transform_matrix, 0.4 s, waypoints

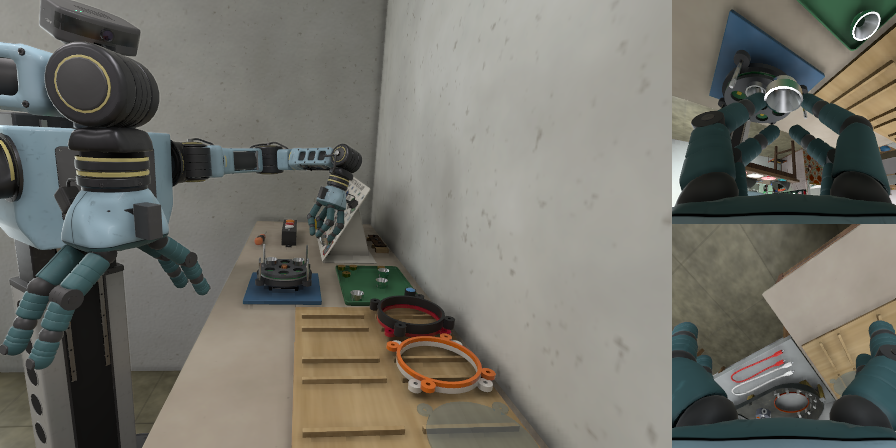R 556 -234 233, 0 0 -100, -7 100 0, 112, tips 19 -85 119, 19 84 120, -19 84 120, -19 -84 120. L 381 406 163, -12 -34 -93, 94 -35 1, 30, tips 18 23 131, 19 -24 131, -19 -12 128, -19 13 128. Base. Camera 909 -428 422, -49 84 -23, 86 51 5
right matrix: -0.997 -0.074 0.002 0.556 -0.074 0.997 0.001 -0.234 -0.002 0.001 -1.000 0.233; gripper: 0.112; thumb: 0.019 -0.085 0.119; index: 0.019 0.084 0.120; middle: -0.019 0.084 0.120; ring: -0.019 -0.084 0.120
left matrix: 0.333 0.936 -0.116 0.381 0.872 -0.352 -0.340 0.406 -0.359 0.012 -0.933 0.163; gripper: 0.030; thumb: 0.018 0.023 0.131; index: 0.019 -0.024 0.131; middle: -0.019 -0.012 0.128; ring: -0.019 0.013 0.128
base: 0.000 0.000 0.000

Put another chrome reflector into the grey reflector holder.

right matrix: -0.997 -0.074 0.003 0.556 -0.074 0.997 0.002 -0.234 -0.003 0.002 -1.000 0.233; index: 0.019 0.086 0.119; middle: -0.019 0.085 0.119; ring: -0.019 -0.086 0.119
left matrix: 0.730 0.619 -0.290 0.277 0.575 -0.785 -0.230 0.373 -0.370 0.001 -0.929 0.145; gripper: 0.015; thumb: 0.018 0.017 0.130; index: 0.019 -0.013 0.128; middle: -0.019 -0.013 0.128; ring: -0.019 0.014 0.129
